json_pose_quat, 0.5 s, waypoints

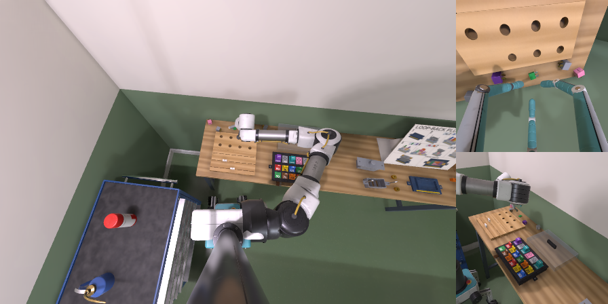R 606 -78 106, 43 10 -90, 63 69 37, 44, tips 0 -28 200, 25 14 199, -24 14 199. Base. Camera 35 -10 1105, 36 0 -93, -1 -100 0
{"arm": {"position": [0.606, -0.078, 0.106], "rotation": [0.182, 0.375, 0.900, 0.131], "gripper": 0.044, "thumb": [0.000, -0.028, 0.200], "index": [0.025, 0.014, 0.199], "middle": [-0.024, 0.014, 0.199]}, "base": [0.000, 0.000, 0.000]}

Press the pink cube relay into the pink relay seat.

{"arm": {"position": [0.699, 0.121, 0.091], "rotation": [0.296, 0.102, 0.941, 0.131], "index": [0.025, 0.014, 0.200]}}
